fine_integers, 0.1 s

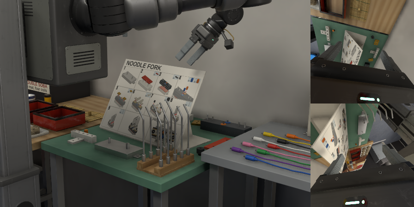R 490 -168 320, -40 53 -75, -91 -30 28, 110. L 610 291 360, 0 0 -100, 100 0 0, 110. Base. Camera -731 -1096 549, 73 64 -24, 66 -76 0
48965,-16792,31959,-21714,17408,10265,11000,61018,29085,36027,22231,22182,47,11000,0,0,0

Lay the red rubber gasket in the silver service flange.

51652,-18308,32030,-23113,18160,7818,11000,61008,29052,36046,22231,22183,50,11000,0,-1,0
